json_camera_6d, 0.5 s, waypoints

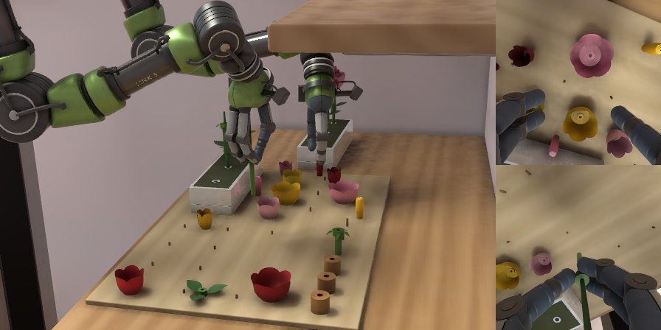R 10 -20 1244, 4 95 32, -66 26 -71, 5, tips 0 -11 146, 12 7 147, -12 13 147. L 143 -31 1417, 3 94 33, -1 33 -94, 65, tips 0 42 146, 12 -41 146, -12 -41 147. Base. Camera 546, -4 -95 -32
{"right": {"position": [0.010, -0.020, 1.244], "rotation": [0.753, 0.179, -0.633, -0.657, 0.262, -0.707], "gripper": 0.005, "thumb": [0.000, -0.011, 0.146], "index": [0.012, 0.007, 0.147], "middle": [-0.012, 0.013, 0.147]}, "left": {"position": [0.143, -0.031, 1.417], "rotation": [1.000, -0.026, -0.017, -0.007, 0.329, -0.944], "gripper": 0.065, "thumb": [0.000, 0.042, 0.146], "index": [0.012, -0.041, 0.146], "middle": [-0.012, -0.041, 0.147]}, "base": [0.000, 0.000, 0.000]}

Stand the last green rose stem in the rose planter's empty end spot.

{"right": {"position": [-0.053, -0.043, 1.364], "rotation": [0.755, 0.185, -0.629, -0.655, 0.266, -0.707], "gripper": 0.002, "thumb": [0.000, -0.010, 0.145], "index": [0.012, 0.007, 0.146], "middle": [-0.012, 0.012, 0.147]}, "left": {"position": [0.194, 0.016, 1.416], "rotation": [0.994, -0.001, -0.106, -0.100, 0.326, -0.940], "gripper": 0.066, "thumb": [0.000, 0.041, 0.146], "index": [0.012, -0.042, 0.147], "middle": [-0.012, -0.041, 0.147]}, "base": [0.000, 0.000, 0.000]}
